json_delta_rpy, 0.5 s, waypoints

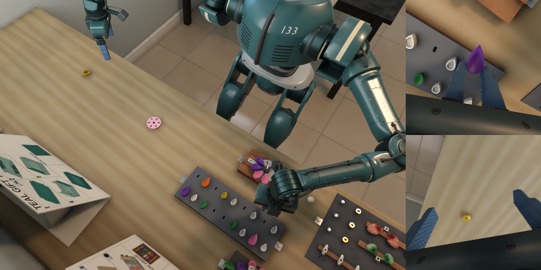R 360 -481 216, 1 0 -100, 76 65 1, 110. L 482 276 75, 1 0 -100, -34 94 0, 21. Base. Camera 806 255 962, -40 -29 -87, -59 81 1

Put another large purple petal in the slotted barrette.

{"right": {"position": {"x": 0.0, "y": 0.6, "z": 0.2}}, "left": {"position": {"x": -84.7, "y": -19.9, "z": 0.7}, "rotation": {"roll": -0.2, "pitch": 0.4, "yaw": 37.7}, "grip": 0.15}, "base": {"forward": -0.7, "left": -1.0, "turn_left": 0.0}}
